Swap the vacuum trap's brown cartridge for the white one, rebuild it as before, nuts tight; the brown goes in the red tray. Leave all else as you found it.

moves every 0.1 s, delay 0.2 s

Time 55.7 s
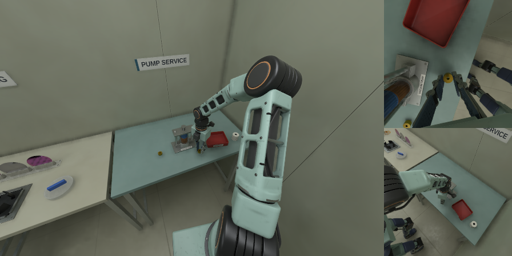C541 R511661380500600499578500438026e546531326

R500505500501500499500
hold
R500501500500500500500
hold
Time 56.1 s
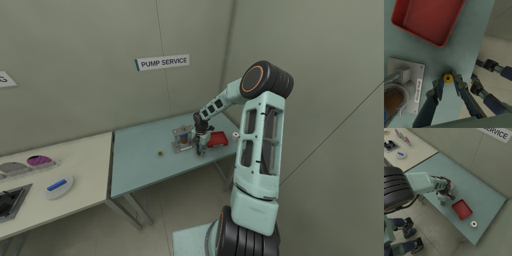C541 R511666380500600500576500436026e545533329

R500501500500500500517
hold
R500500500
R500498500
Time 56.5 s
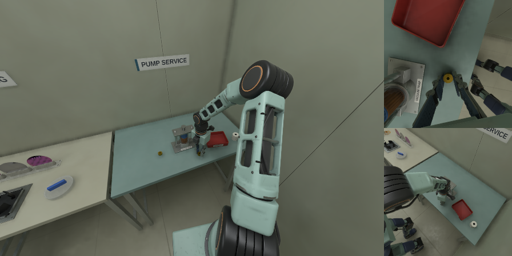C541 R511666380500600500576500435027e545533328

R500496500
R500489500
R500480500500500500536
R500468500500501500500
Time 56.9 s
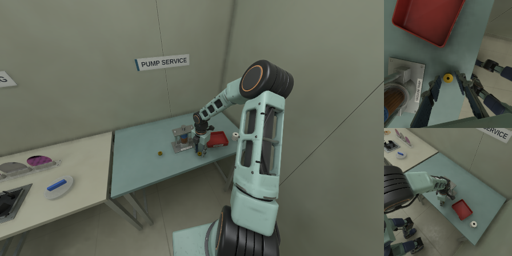C541 R511665380500600500576500436044e545533328

R500459500500503500500
R498452502500506500500
R496450503499509500500
R493450506499511500500
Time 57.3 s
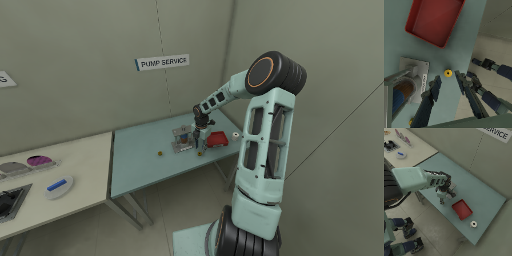C541 R511653380500600500575500434044e546526321

R490451509500512500500
R484455513500512500500
R479460517499512500500
R474469522499511500500
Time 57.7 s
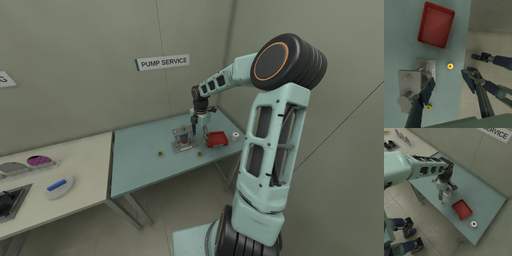C541 R509631382500600501564500423080e543518312

R471479525500510500500
R468491527500510500500
R467502527500509500500
R473511523500508500500
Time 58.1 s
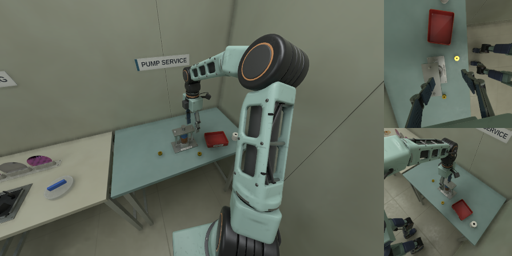C541 R498616391500600500550500414080e536520316

R480515517501506500500
R489516509
R496515503501501500500
R501509501
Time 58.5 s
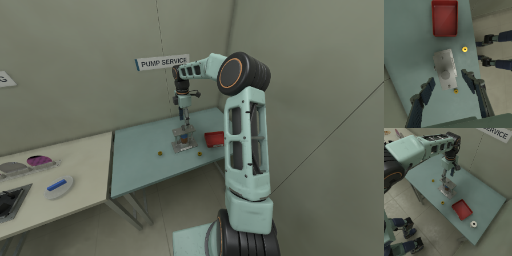C541 R486619400500600499540499408080e529529327

hold
hold
hold
hold
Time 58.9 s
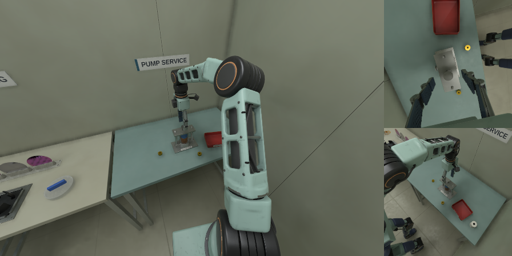C541 R485624401500600500539500408080e528530328

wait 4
R501507500500501500500
R501514500
R500520500
R500522500500501500500
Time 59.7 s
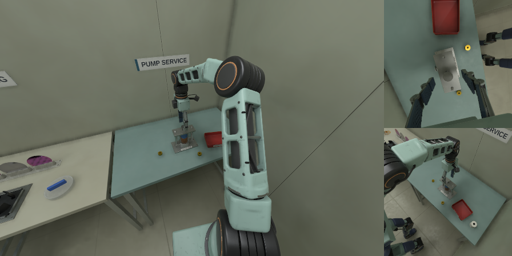C541 R486626401500600500538500407080e528530328

R500519500
R500514500
R500507500
hold
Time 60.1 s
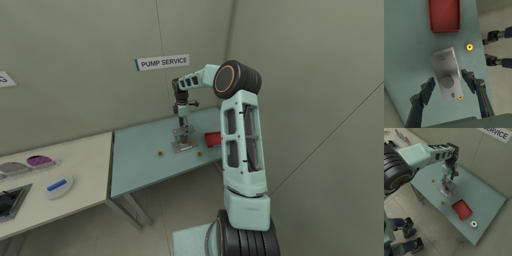C541 R485634401500600500537500407080e528533331

hold
R500499500500500500460
R500500500500500500460
R500500500500500500460
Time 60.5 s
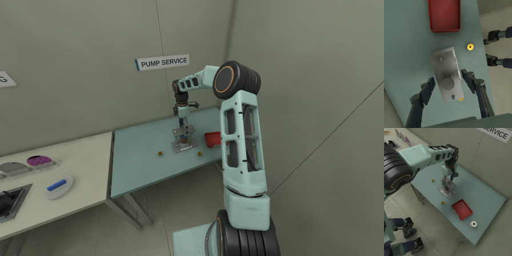C541 R486635401500600500537500407079e528533331

R500500500500500500460
R500500500500500500490
R500500500500500500490
R500500500500500500490
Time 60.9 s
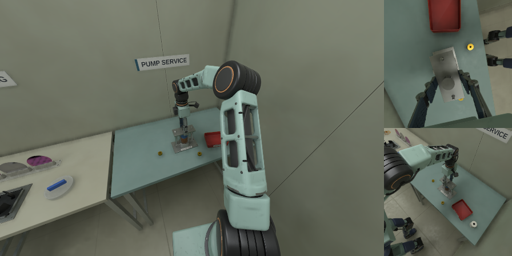C541 R485635401500600500537500407061e528533331

hold
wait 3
R500494500
R500486500
R500475500e504494495
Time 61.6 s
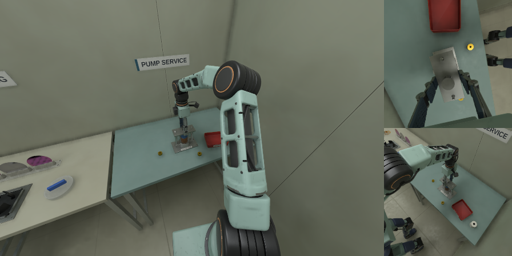C541 R486635401500600500537500407061e528533331

R500467500
R500461500
R499459500
R499464500
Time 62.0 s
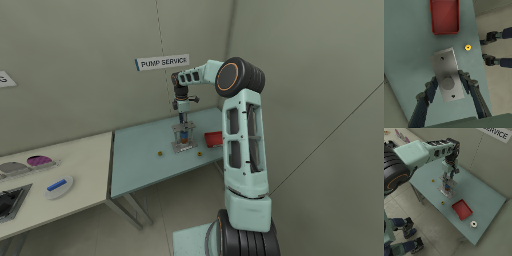C541 R486625401500600500537500407061e529531329

R500472500
R500485500
hold
R500498500
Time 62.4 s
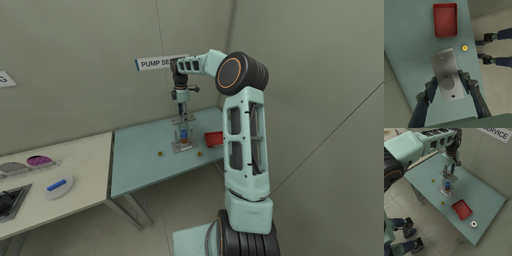C541 R486611401500600500537500407061e529528326

hold
hold
hold
R499489499
R497479498
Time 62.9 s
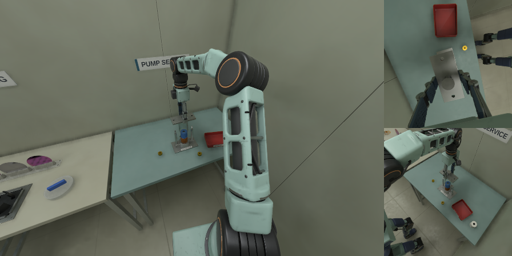C541 R485611401500600500537500407061e528528325

R491474494
R483476490
R472483485
R464491480
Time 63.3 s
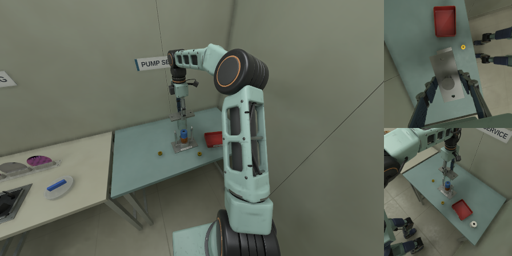C541 R483603400500600500537500407061e527526324

R458499476
R456506475
R456511476
R457515476
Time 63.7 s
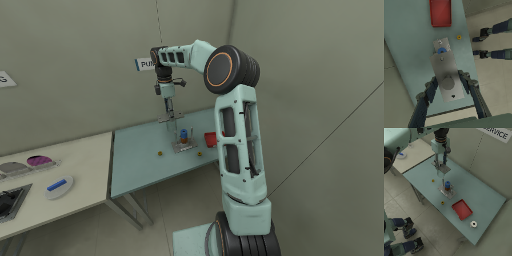C541 R467601391501600500537500407061e521524321

R458517477
R459520477
R459522477
R461523478
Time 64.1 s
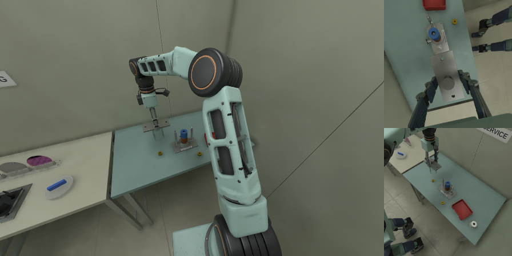C541 R448609381501600500537500407061e512525321

R462524478
R463526480
R463529480
R465531480e477518506
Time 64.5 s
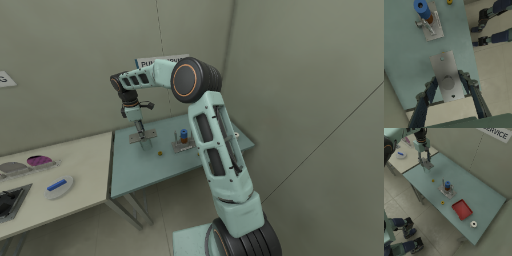C541 R431620371501600500537500407061e503529322

R470533483
R475534486
R484530491
R493524495
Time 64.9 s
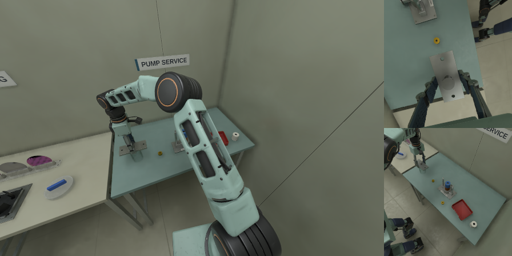C541 R417635363501600500537500407061e492537324

R499515499
R500509500
R500503500
hold
